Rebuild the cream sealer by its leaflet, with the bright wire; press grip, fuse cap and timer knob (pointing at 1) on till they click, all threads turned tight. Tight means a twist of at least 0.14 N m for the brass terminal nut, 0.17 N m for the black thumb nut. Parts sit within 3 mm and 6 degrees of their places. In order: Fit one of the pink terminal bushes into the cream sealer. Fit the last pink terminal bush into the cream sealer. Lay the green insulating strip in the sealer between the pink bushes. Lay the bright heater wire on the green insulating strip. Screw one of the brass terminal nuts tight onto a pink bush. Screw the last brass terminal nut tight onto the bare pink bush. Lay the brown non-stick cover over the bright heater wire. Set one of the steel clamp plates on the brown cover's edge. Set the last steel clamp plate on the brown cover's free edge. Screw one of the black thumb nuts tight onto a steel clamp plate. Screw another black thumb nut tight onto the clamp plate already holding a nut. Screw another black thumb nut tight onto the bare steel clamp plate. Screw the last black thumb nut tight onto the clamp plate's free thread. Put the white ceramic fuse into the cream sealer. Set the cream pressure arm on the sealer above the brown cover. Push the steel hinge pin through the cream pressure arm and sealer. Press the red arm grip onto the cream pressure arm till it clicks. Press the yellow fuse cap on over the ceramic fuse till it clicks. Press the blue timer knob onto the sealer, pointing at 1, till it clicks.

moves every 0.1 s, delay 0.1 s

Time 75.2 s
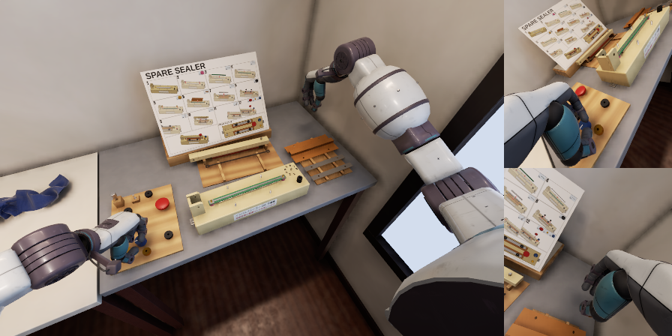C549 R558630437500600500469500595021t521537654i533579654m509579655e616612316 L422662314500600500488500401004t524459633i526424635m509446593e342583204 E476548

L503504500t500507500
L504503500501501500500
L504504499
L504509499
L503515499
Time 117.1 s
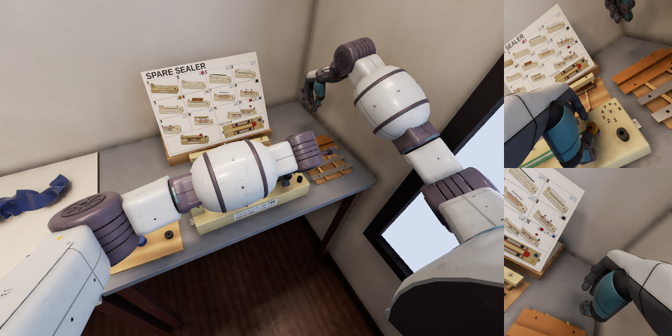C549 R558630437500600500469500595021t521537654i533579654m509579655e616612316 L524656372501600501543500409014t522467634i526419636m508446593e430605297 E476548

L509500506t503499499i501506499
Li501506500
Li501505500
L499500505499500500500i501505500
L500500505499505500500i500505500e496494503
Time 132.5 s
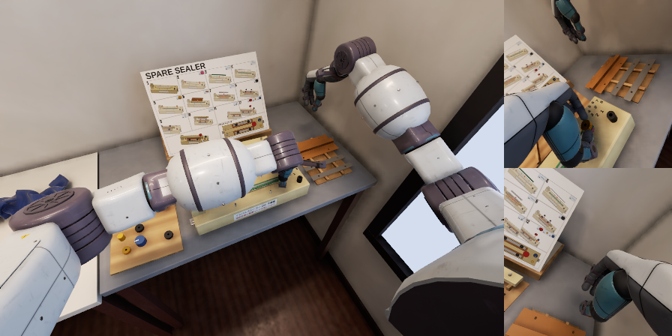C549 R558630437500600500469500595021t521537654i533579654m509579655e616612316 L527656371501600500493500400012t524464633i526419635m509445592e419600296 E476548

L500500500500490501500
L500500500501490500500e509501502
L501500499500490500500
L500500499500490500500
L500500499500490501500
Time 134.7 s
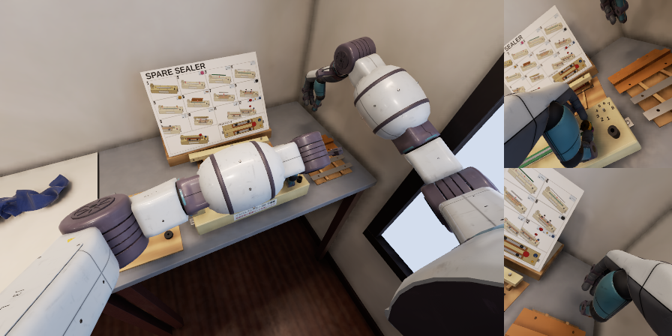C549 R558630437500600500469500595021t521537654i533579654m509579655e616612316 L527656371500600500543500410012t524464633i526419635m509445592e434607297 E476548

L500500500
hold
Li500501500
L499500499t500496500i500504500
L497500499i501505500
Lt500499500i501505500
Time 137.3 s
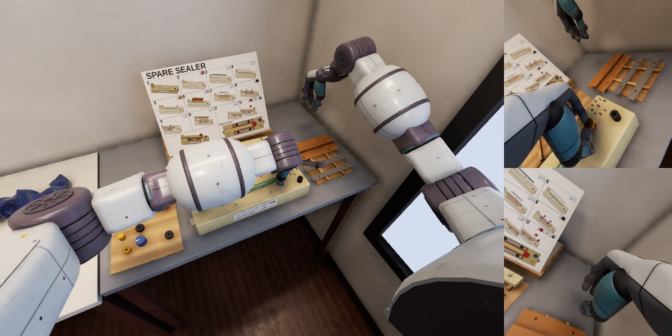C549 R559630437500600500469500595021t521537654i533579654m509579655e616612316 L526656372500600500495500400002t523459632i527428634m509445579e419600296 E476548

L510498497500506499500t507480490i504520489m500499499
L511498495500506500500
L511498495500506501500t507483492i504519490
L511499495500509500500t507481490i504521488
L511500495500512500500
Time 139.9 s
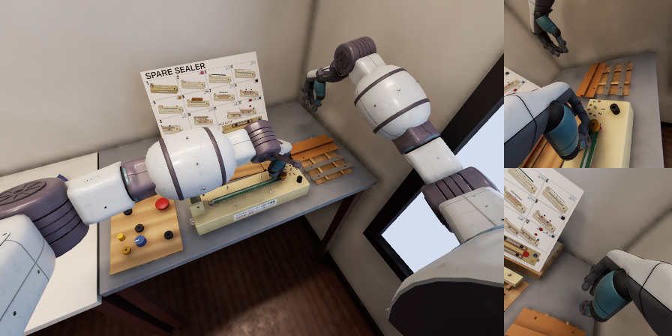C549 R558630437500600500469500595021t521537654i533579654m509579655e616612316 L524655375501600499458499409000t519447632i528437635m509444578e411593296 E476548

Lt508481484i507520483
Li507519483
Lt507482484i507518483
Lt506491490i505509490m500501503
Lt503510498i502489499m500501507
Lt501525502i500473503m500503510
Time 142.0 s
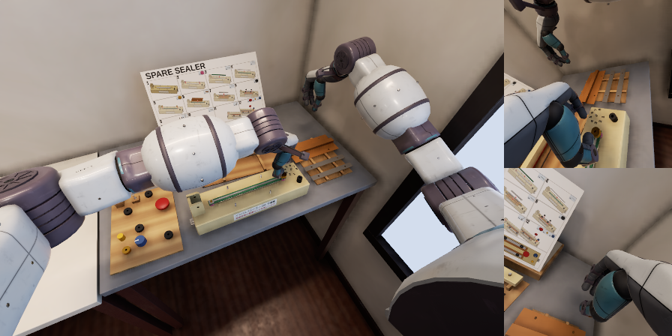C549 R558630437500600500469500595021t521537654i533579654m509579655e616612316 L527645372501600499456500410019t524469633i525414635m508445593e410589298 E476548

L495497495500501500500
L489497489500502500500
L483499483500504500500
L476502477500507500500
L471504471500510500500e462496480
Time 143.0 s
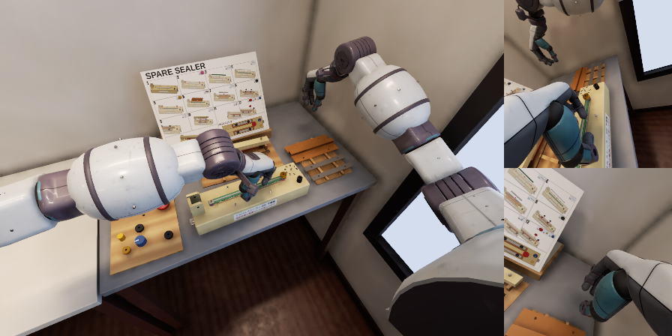C549 R558630437499600500469500595021t521537654i533579654m509579655e616612316 L506647351500600501435500424018t524469633i525415635m508445593e384586283 E476548

L461508462499520499500e461484467
L461507464499520499500e464482467
L459507467499519500500
L458507471498519500500
L455508475498520500500
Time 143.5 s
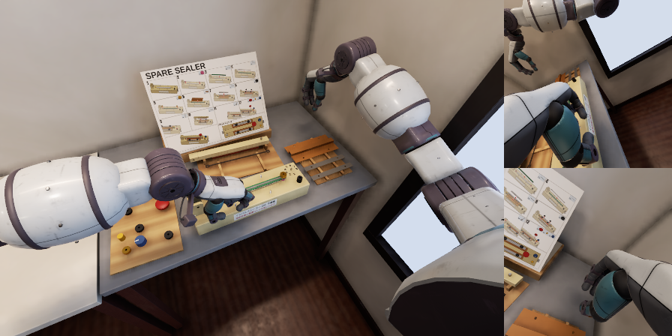C549 R558630437499600500469500595021t521537654i533579654m509579655e616612316 L486650333500600501413501450018t524469633i525415635m508445593e365578266 E476548

L453507480499520499500
L451507485499520500500
L449507489499519500500e484493474
L447507492499519500500e487495477
L445507494499519500500e489498478
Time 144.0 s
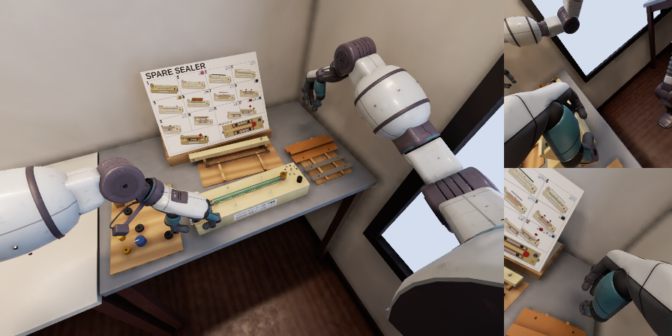C549 R558630437499600500469500595021t521537654i533579654m509579655e616612316 L460654323500600501401500485018t524469633i525415635m508445593e353574250 E476548

L445508495499519500500e491500481
L444508495499518500500e493499484
L445507495499517500500e494499486
L447507495499515501500e495498488
L453507496499513501500e496498491
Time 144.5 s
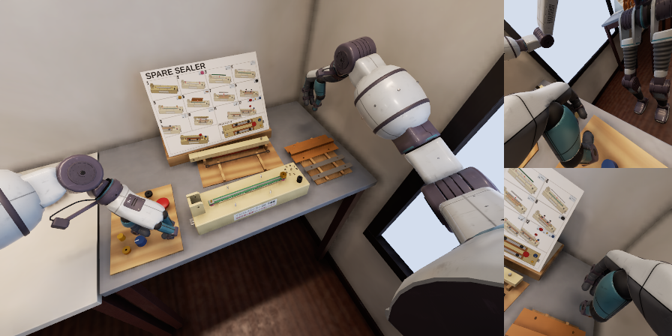C549 R558630437499600500469500595021t521537654i533579654m509579655e616612316 L433658320501600501401501515018t524469633i525415635m508445593e348573239 E476548

L459506497500510501500e497498493
L465505498500507501500e497498494
L472504498499505501500
L479503498
L487502499
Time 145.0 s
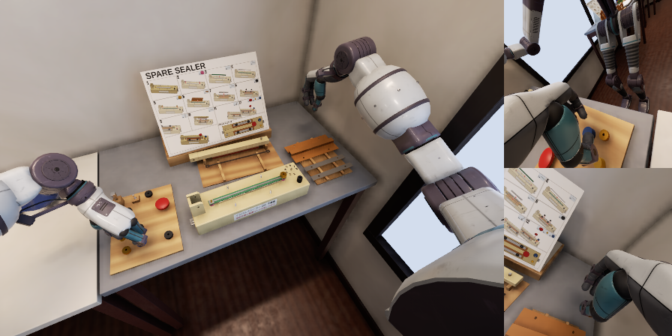C549 R558630437500600500469500595021t521537654i533579654m509579655e616612316 L416660319501600501404500529018t524469633i525415635m508445593e346572235 E476548

L493500500
L498500500
hold
hold
L500505496
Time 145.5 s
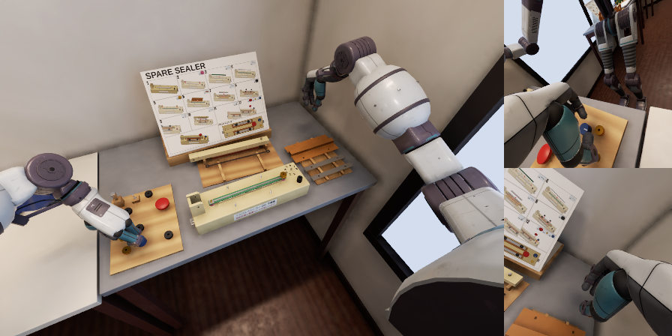C549 R558630437500600500469500595021t521537654i533579654m509579655e616612316 L412661318500600500404500529018t524469633i525415635m508445593e346572234 E476548

L499510492
L499517491
L499518494
L500518497e502505500
L500515500e502504502
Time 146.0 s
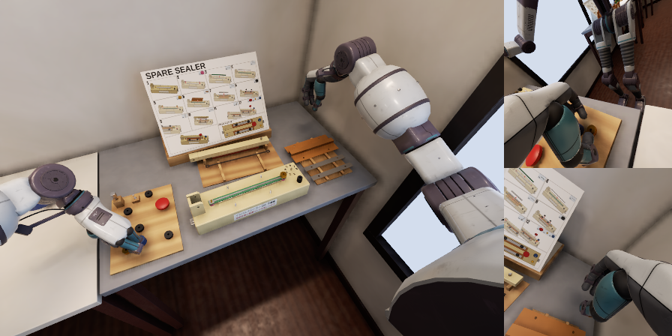C549 R558630437500600500469500595021t521537654i533579654m509579655e616612316 L412667315500600500404500529018t524469633i525415635m508445593e346575232 E476548

L500511501501500500500e501503502
L500510499
hold
hold
L500500500
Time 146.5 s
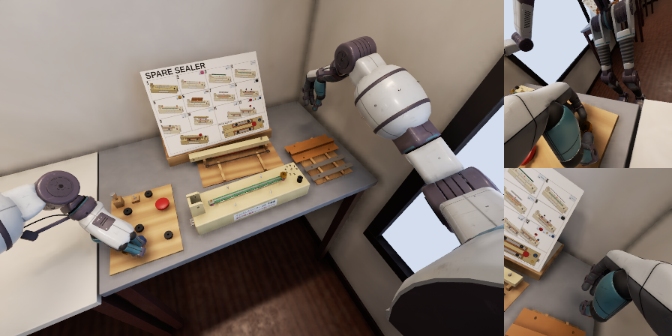C549 R558630437500600500469500595021t521537654i533579654m509579655e616612316 L412671315500600501404500529018t524469633i525415635m508445593e346576233 E476548

hold
hold
Lt500497500i500504500
Lt501496500i501505500
Li501505500
Lt500497500i501505500
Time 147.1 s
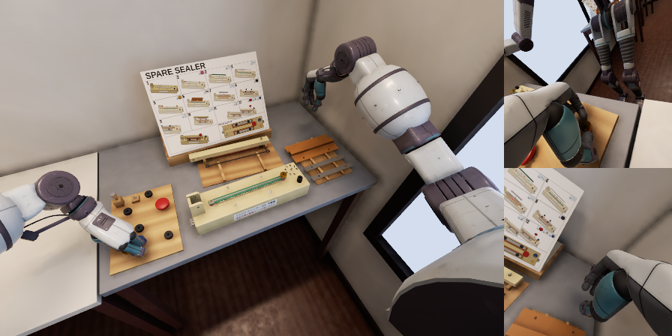C549 R558630437500600500469500595021t521537654i533579654m509579655e616612316 L412672315500600501404500529015t524467633i526418636m508445593e346576233 E476548

Li501505500
Lt500498500i501505500
Lt500498500i500505500
Lt500501500i500501499
Lt500499499i500502498m500500498
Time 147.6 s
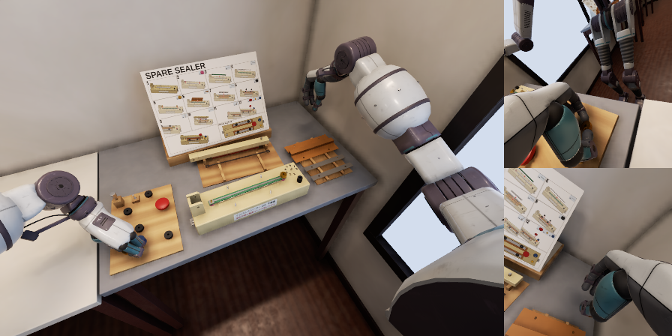C549 R558630437500600500469500595021t521537654i533579654m509579655e616612316 L412671315500600501404500529008t524464633i527424636m508445593e346576233 E476548

Lt500497499i500503498m500501496
L500498500
L500493500t501496499i501504499m500500496
L501485501t501495498m501500496
L501479501i501504499m501500496
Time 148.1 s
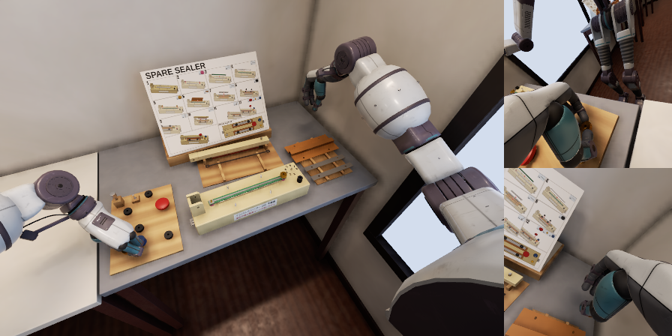C549 R558630437500600500469500595021t521537654i533579654m509579655e616612316 L412670315500600501404500529008t524464633i527425635m508446588e346576232 E476548

L505474503500501500500m500500496
L510471505499503500500m500500496e500487508
L520470511499507500500e505488520
L531473517500512500500t500496499m500500497e511492533
L539479521500516500500e517497544
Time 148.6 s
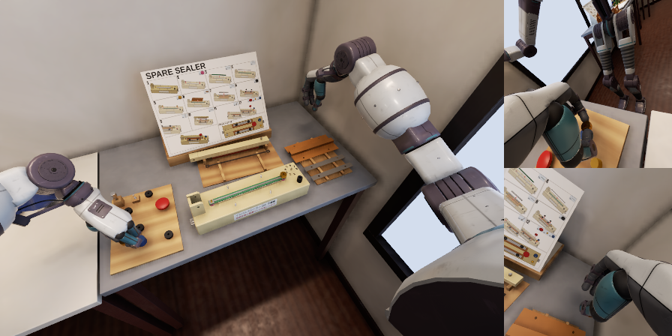C549 R558630438500600500469500595021t521537654i533579654m509579655e616612317 L415658318500600501406500533007t524463633i527425636m509446582e346571235 E476548

L542482523499518500500i500505498m500499498e521499550
L542483524499519500500e525498551
L542485522500519500500e528498550
L540485521500519500500e530496548
L539486520500519500500e532496547
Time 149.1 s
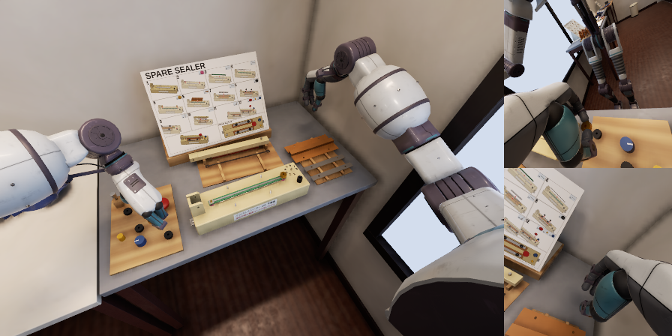C549 R558630437500600500469500595021t521537654i533579654m509579655e616612316 L436648328500600500420500560007t524463633i527426635m509445579e357570258 E476548

L540486522500519500500e535495546
L541485523500519501500e538495545
L543485523500519501500e541494544
L544485523500518500500e544494543
L541493522501516500500e543496537
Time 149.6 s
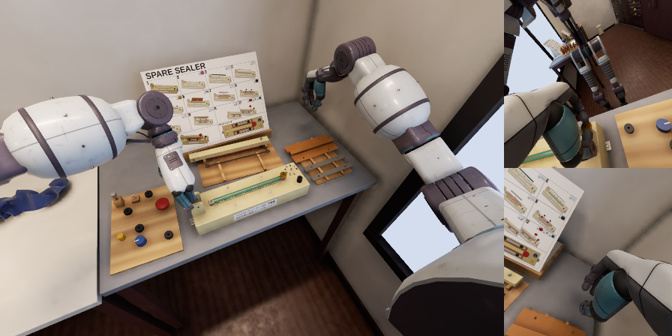C549 R558630437500600500470500595021t521537654i533579654m509579655e616612316 L456641339500600500444500583007t524463633i527426635m509445579e375567281 E476548

L535507519501512500500e539503530
L524520512500508500500e529510519
L512526506e517514509
L503524502e508512502
L500519500
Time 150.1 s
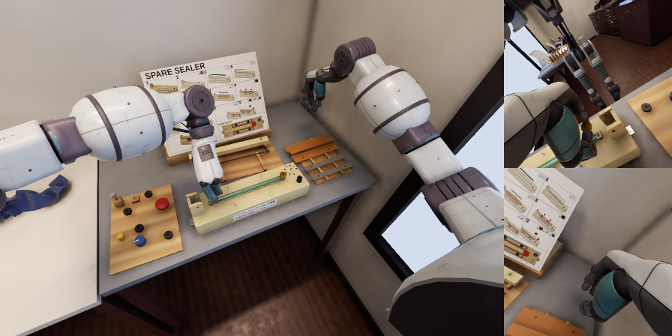C549 R558630437500600500469500595021t521537654i533579654m509579655e615612316 L472645346500600499461501592007t524463633i527426635m509445579e392570294 E476548

L500512500
L500506500501500500500
hold
hold
hold
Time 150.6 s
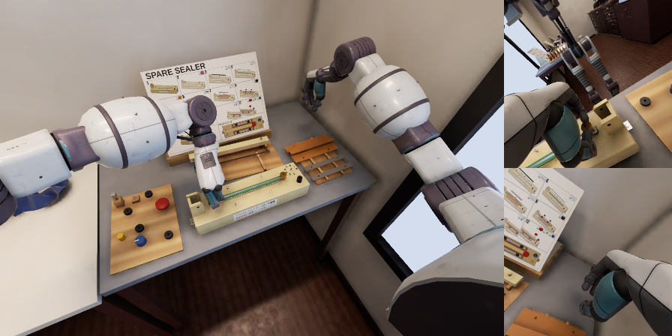C549 R558630437500600500469500595021t521537654i533579654m509579655e616612316 L472651347500600500461500592007t524463633i527426635m509445579e393573294 E476548

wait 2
L500500499
L499502498500500499500
L499503498
L499503499
L500502500
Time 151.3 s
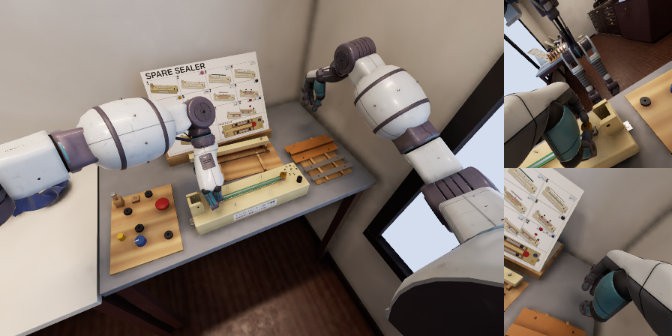C549 R558630437500600500469500595021t521537654i533579654m509579655e615612316 L471652346501600500461500592007t524463633i527426635m509445579e393574294 E476548

L500503500
L500503500
L500503500
L500503500
L500503500
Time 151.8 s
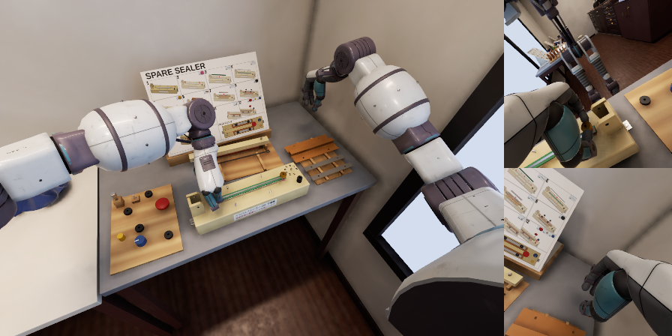C549 R558630437500600500469500595021t521537654i533579654m509579655e615612316 L471653346501600500461500592007t524463633i527426635m509445579e393574294 E476548

L500503500
L500503500
L500503500
L500502500
L500502500
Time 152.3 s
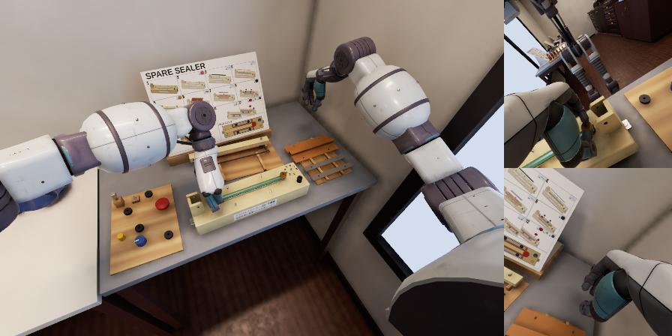C549 R558630437500600500469500595021t521537654i533579654m509579655e616612316 L471655346501600500461500592007t524463633i527426635m509445579e393575294 E476548

L500502500
L500502500
hold
hold
L505501502t500498499i500502499
L509500505t500500501i500500501
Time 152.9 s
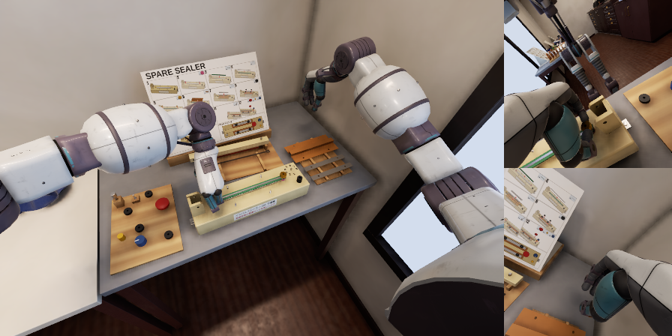C549 R558630437500600500469500595021t521537654i533579654m509579655e616612316 L471655346501600500461500592007t524463633i527426635m509445579e393576294 E476548

L509499512t500501500i500499500e511498508
L503499515e510496508
L487500506t500502499i500499499e495496498
L474501492t500502500i500500499e479497487
L478500479t500503500i500501498e474498483
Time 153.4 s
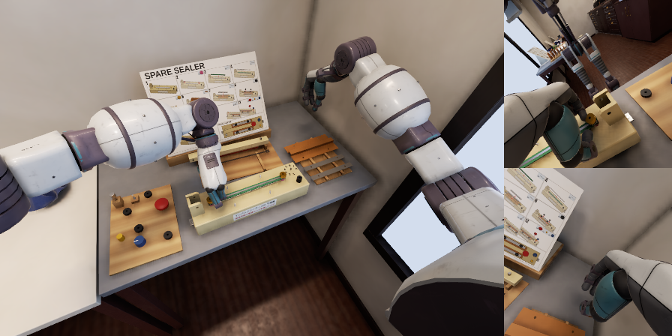C549 R558630437499600500469500595021t521537654i533579654m509579655e615612316 L473655350501600500461500592011t524464633i526421637m509445579e396575296 E476548

R497499499 L495500475t500501500e482501487
L519500487500500499500t500499500m500500501e503503501
L531501506i500498500m500501507e520503512
L523501522
L508502524
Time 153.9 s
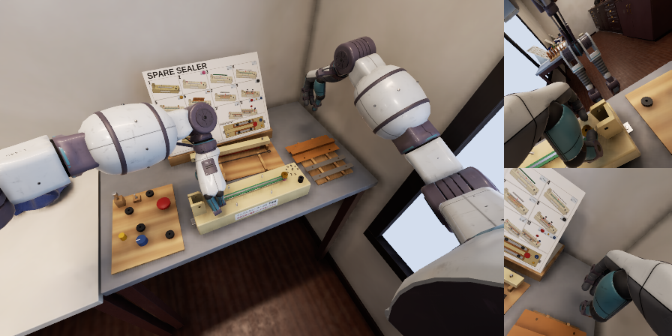C549 R559630437500600500469500595021t521537654i533579654m509579655e616612317 L475654346501600501460499591014t530468634i526420635m509446583e393575293 E476548

L482502511t496497499m500500503
L469499494t499499500m500500504e479495488
L478500478m500500505e476496485
L497500475i501505499e484499489
L521501488e504503502
